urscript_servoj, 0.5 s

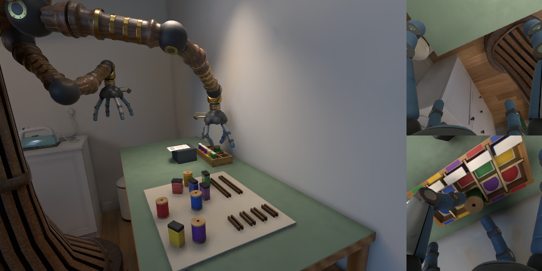R joints 42 83 -118 68 93 -61 35, 784 -387 94, 1 0 -100, 99 -14 1, 46, tips 0 -33 179, 128 0 171, -1 33 179, -128 0 171. L joints -85 57 95 137 -63 -110 42, 447 139 252, 0 0 -100, 0 -100 0, 195, tips 0 110 179, 110 0 179, 0 -110 179, -110 0 179. Torso joints 457. Base. Camera -55 -1157 409, 67 70 -24, 71 -70 -5
servoj([0.7320, 1.4405, -2.0605, 1.1794, 1.6241, -1.0572, 0.6118]) # right
rq_move(195) # right
set_thumb([0.000, -0.033, 0.179]) # right
set_index([0.128, 0.000, 0.171]) # right
set_middle([-0.001, 0.033, 0.179]) # right
set_ring([-0.128, 0.000, 0.171]) # right
servoj([-1.4834, 1.0018, 1.6530, 2.3905, -1.1071, -1.9234, 0.7246]) # left
rq_move(0) # left
set_thumb([0.000, 0.110, 0.179]) # left
set_index([0.110, 0.000, 0.179]) # left
set_middle([0.000, -0.110, 0.179]) # left
set_ring([-0.110, 0.000, 0.179]) # left
set_torso([0.457])
set_base([0.000, 0.000, 0.0000])

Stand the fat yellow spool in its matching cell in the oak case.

servoj([0.9011, 1.5509, -2.0926, 1.4695, 1.5992, -1.0424, 0.6593]) # right
rq_move(193) # right
set_thumb([0.000, -0.034, 0.178]) # right
set_index([0.145, 0.000, 0.159]) # right
set_middle([0.000, 0.034, 0.178]) # right
set_ring([-0.145, 0.000, 0.158]) # right
servoj([-1.4848, 1.0009, 1.6553, 2.3898, -1.1047, -1.9220, 0.7261]) # left
set_torso([0.458])
set_base([0.000, 0.000, 0.0004])
